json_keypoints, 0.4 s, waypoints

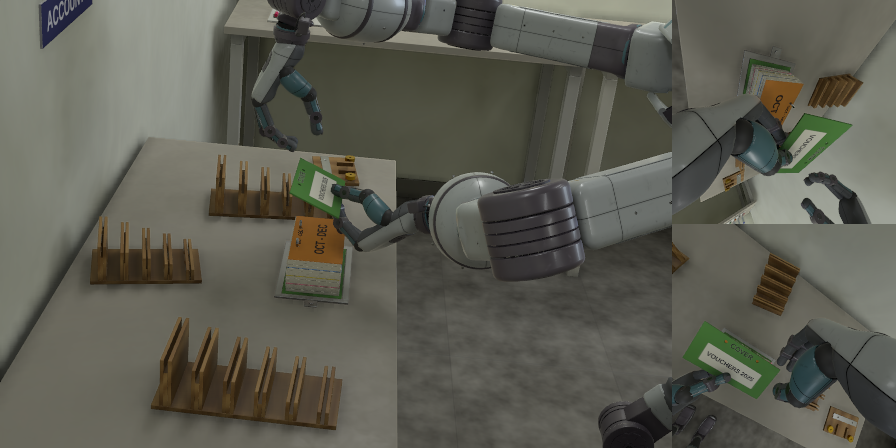R 800 -147 233, -56 0 -83, 83 3 -56, 32, tips 21 32 153, 34 84 155, 10 84 155. L 725 -56 152, 75 -61 26, -32 2 95, 0, tips 22 -47 152, 31 -63 154, 7 -65 154. Base. Camera 709 1672 907, 1 -91 -42, -100 -5 8
{"right": {"points": [867.5, -147.4, 332.8, 778.7, -148.3, 248.1, 821.8, -146.7, 218.9], "thumb": [21.2, 31.6, 152.9], "index": [33.7, 84.4, 154.8], "middle": [9.6, 83.9, 154.6]}, "left": {"points": [635.5, 17.2, 119.9, 722.1, -55.5, 161.2, 728.5, -55.9, 142.2], "thumb": [22.1, -46.8, 152.1], "index": [30.8, -62.7, 153.5], "middle": [6.8, -65.4, 154.2]}, "base": [0.0, 0.0, 0.000]}

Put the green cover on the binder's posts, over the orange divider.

{"right": {"points": [842.2, -245.4, 313.2, 766.7, -247.4, 216.4, 813.9, -244.8, 193.7], "thumb": [21.1, 31.7, 152.8], "index": [33.8, 84.3, 154.8], "middle": [9.0, 84.3, 154.5]}, "left": {"points": [627.3, 18.1, 139.1, 722.5, -54.9, 149.8, 722.9, -54.5, 129.5], "thumb": [26.5, -79.1, 137.3], "index": [28.4, -42.0, 143.4], "middle": [7.0, -53.6, 148.0]}, "base": [0.0, 0.2, 0.000]}
